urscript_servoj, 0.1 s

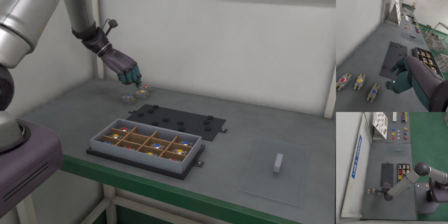R joints 2 52 25 82 113 -72 -21, 634 3 94, 33 -7 -94, -19 -98 1, 18, tips 15 24 124, 15 70 126, 6 43 74, -10 40 66, -21 39 59. Torso joints 691. Camera -325 -510 501, 84 33 -43, 37 -93 0
servoj([0.0298, 0.9095, 0.4376, 1.4285, 1.9720, -1.2617, -0.3723])
rq_move(208)
set_thumb([0.015, 0.024, 0.124])
set_index([0.015, 0.070, 0.126])
set_middle([0.006, 0.043, 0.074])
set_ring([-0.010, 0.040, 0.066])
set_little([-0.021, 0.039, 0.059])
set_torso([0.691])

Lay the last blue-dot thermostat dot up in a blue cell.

servoj([-0.0575, 1.0417, 0.4380, 1.2390, 1.9811, -1.3262, -0.3732])
rq_move(209)
set_middle([0.007, 0.043, 0.075])
set_ring([-0.010, 0.041, 0.065])
